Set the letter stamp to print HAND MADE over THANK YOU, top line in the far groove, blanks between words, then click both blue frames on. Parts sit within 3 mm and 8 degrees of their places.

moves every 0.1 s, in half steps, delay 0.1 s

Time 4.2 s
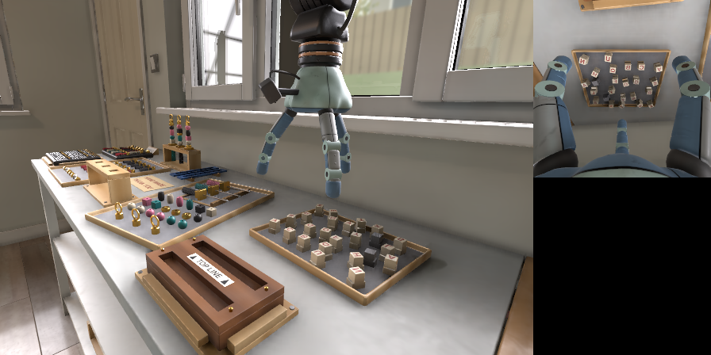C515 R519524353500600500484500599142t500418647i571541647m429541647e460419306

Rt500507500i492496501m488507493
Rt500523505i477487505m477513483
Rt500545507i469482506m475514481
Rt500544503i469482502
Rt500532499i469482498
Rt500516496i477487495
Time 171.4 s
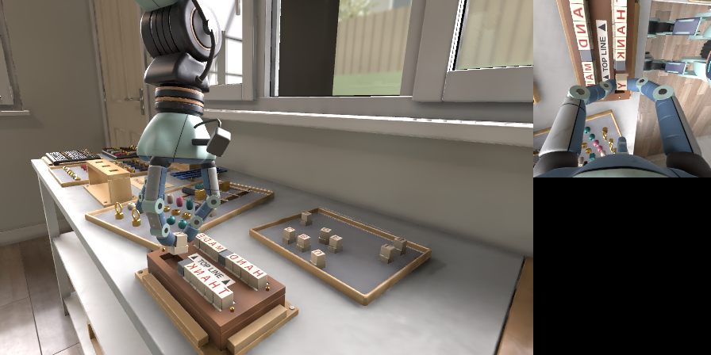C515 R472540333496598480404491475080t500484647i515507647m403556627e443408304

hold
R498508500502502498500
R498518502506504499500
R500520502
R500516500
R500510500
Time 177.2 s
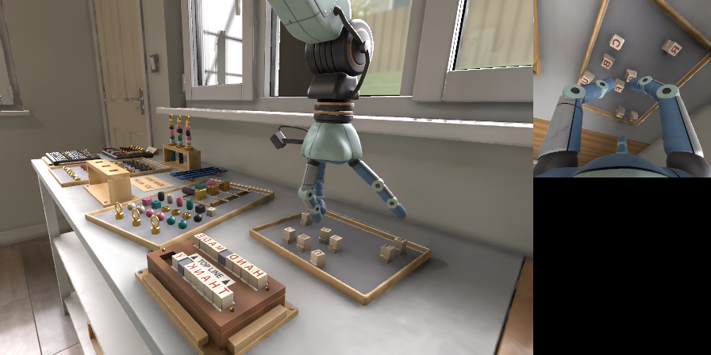C515 R527543361500600500581501558086t500479647i518510647m403556627e470435315

R511514507500528498500
R506516505500516500500
R504508502500508500500
R502502500
hold
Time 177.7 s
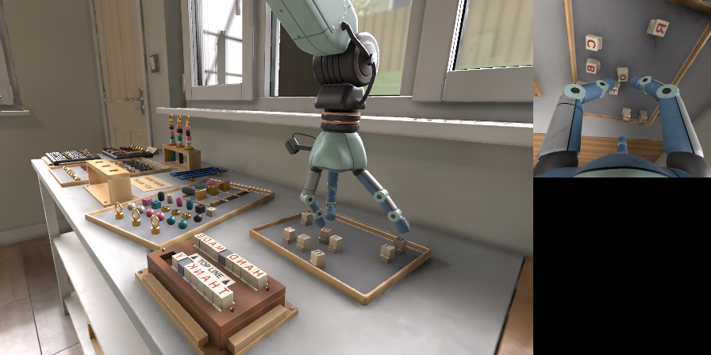C515 R531546362500600500593500536086t500479647i518510647m403556627e472439316

hold
hold
R500510500500496500500
R502520502500492500500
R502524502
R500522500
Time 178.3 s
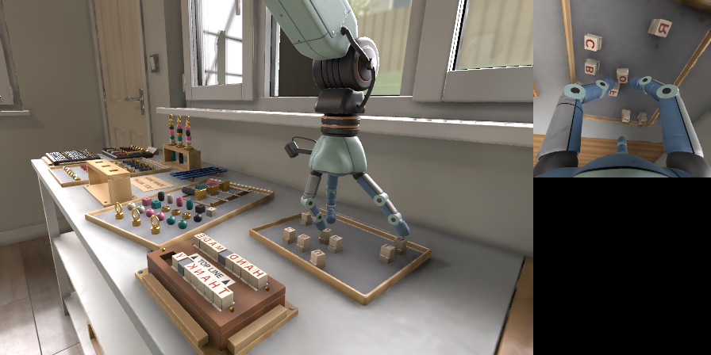C515 R531548362500600500592500539086t500479647i518510647m403556627e472440316

R500518500
R500514500
hold
hold
hold
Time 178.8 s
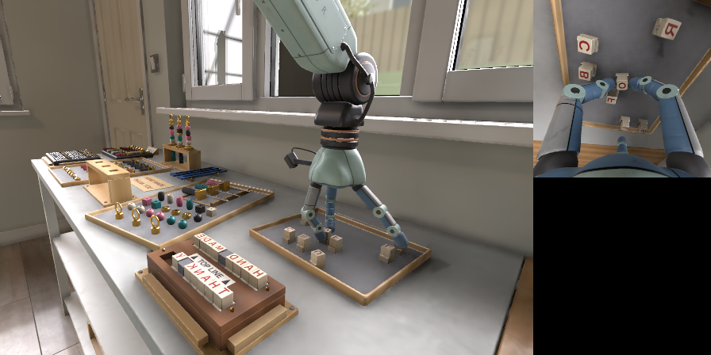C515 R531553363500600500592500540086t500479647i518510647m403556627e473443317

Rt500503500i498499500
hold
Rt500503500
Rt500503500i498499500
Ri498499500
Ri497499500
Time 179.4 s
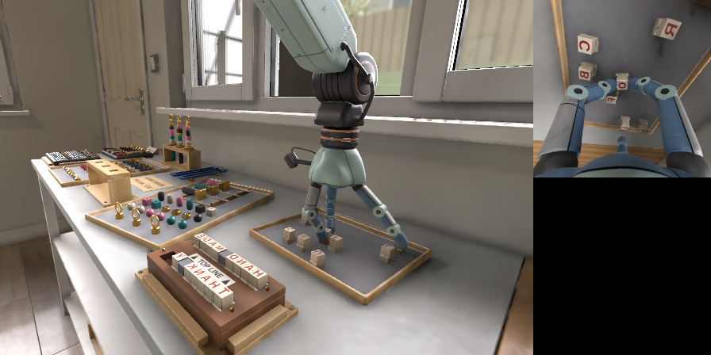C515 R531553363500600500592500540082t500483647i516509647m403556627e473443317

Rt500502499
Ri497498499
Rt500503499i497497499
Rt500503499
Ri497496498
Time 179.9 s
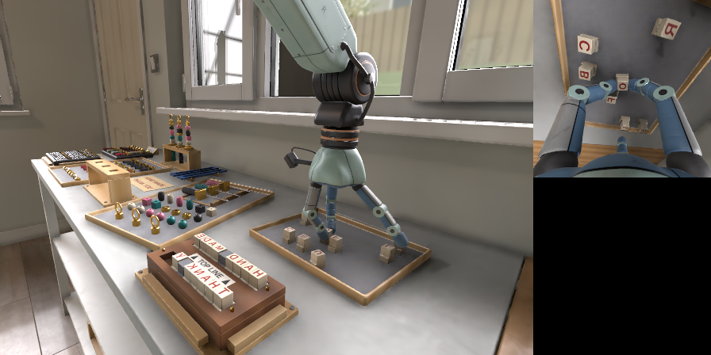C515 R531553363500600500592500540080t500484647i514509647m403556627e473443317

hold
R500498500i498496498
R500484500
R496468498
R483454490498502500500
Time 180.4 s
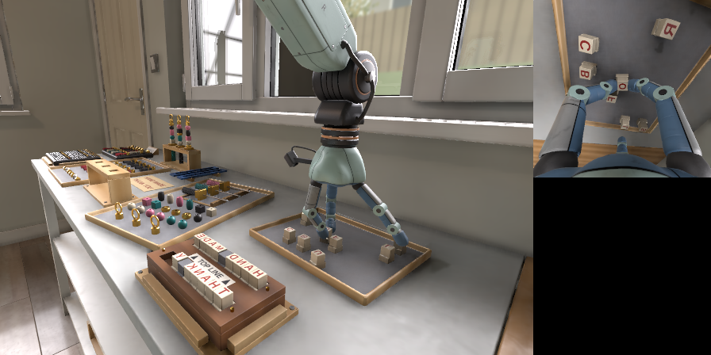C515 R531550363500600500592500540080t500485647i514508647m403556627e472440316

R464446482496504502500
R439454472494506501500
R419468462492506501500
R408478456492506503500
R408484454494506503500
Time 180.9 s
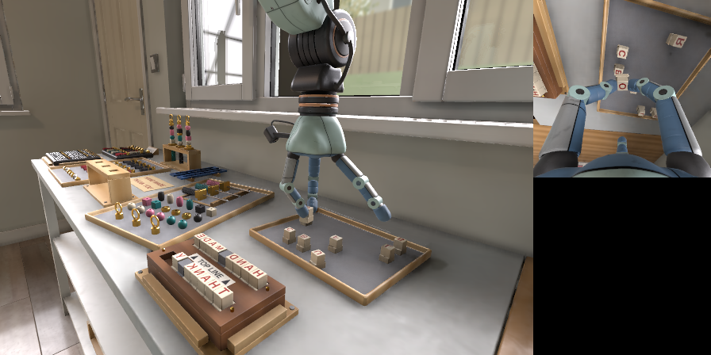C515 R518540356500600496593501536080t500485647i514508647m403556627e464427312

R408490454494506501500
R408492454492506501500
R408496454492506503500
R410498457494506503500
R416502459494508501500
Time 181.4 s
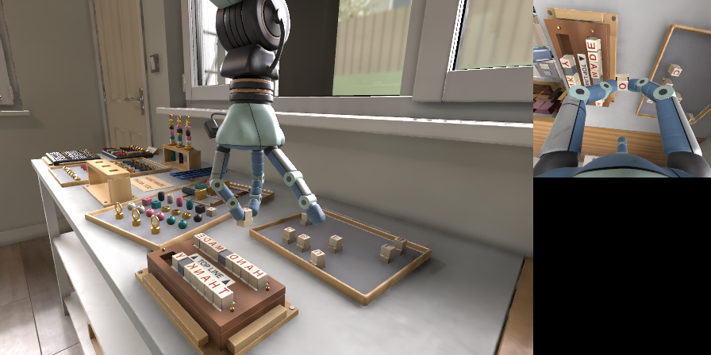C515 R493537343499600490595504531080t500485647i514508647m403556627e451413306

R425504464494506501500
R439506472494504501500
R454508479494506501500
R469510485
R483510490498502502500
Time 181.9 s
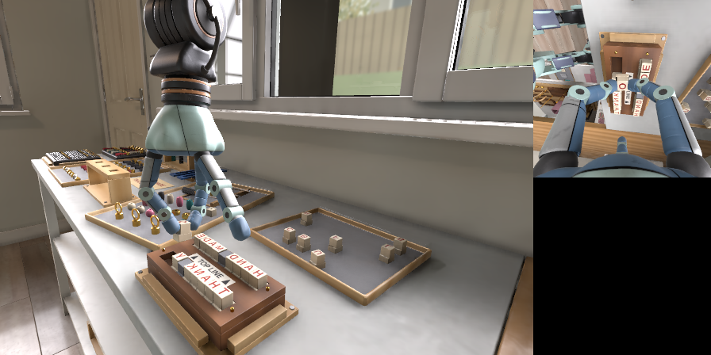C515 R474538334498599485597506525080t500485647i514508647m403556627e443407302

R492506497
R498502500
hold
hold
hold
R502512498498502502500
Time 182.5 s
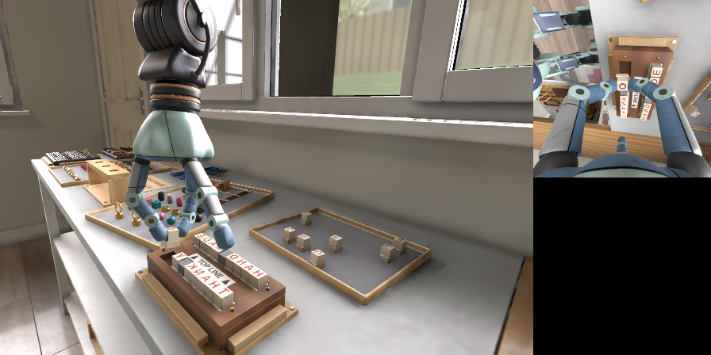C515 R471539333497599484597507524080t500485647i514508647m403556627e442407302

R504522496498504504500
R504522496498502502500
R502516498
R500510500
R500506500
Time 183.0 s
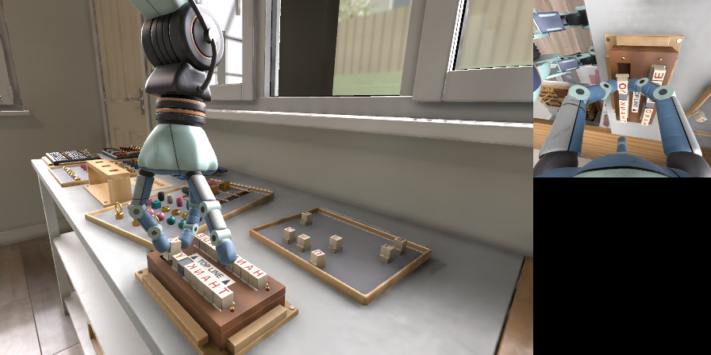C515 R472543332496598483597508522080t500485647i514508647m403556627e445409305

R502504502
R504502502
R502502502
R500504500
R498506496507500493500
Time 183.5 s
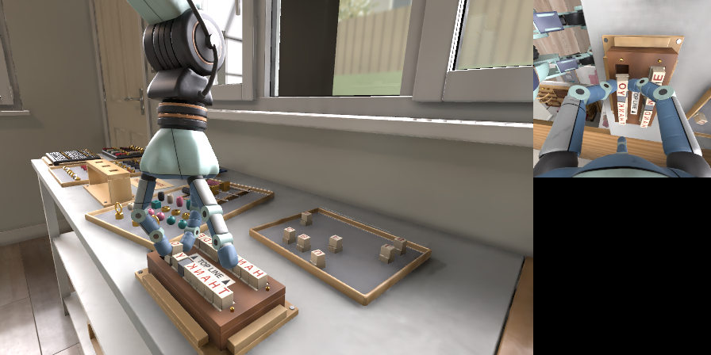C515 R473545332496598483597508522080t500485647i514508647m403556627e446410306

R499508492513500487500
R499506490517502488500
R501506490519502492500
R503504492516500500500
R502502496512500505500
